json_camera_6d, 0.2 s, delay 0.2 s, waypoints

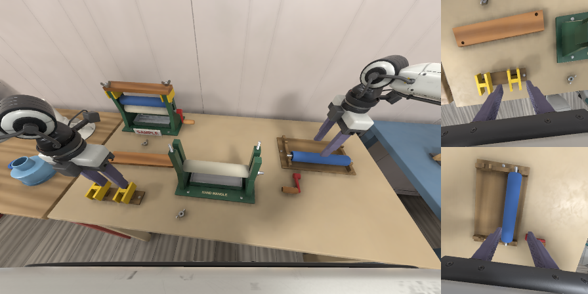R 368 -5 534, -1 64 77, -12 77 -63, 64. L -335 111 458, 0 63 77, 99 9 -7, 58. Base. Camera 548, 0 -63 -77
{"right": {"position": [0.368, -0.005, 0.534], "rotation": [0.993, 0.094, -0.069, -0.116, 0.767, -0.632], "gripper": 0.064}, "left": {"position": [-0.335, 0.111, 0.458], "rotation": [0.112, -0.769, 0.629, 0.994, 0.086, -0.072], "gripper": 0.058}, "base": [0.000, 0.000, 0.000]}

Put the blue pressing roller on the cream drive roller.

{"right": {"position": [0.418, -0.001, 0.561], "rotation": [0.993, 0.094, -0.074, -0.119, 0.762, -0.637], "gripper": 0.064}, "left": {"position": [-0.335, 0.111, 0.458], "rotation": [0.112, -0.769, 0.629, 0.994, 0.086, -0.071], "gripper": 0.058}, "base": [-0.001, 0.000, 0.000]}
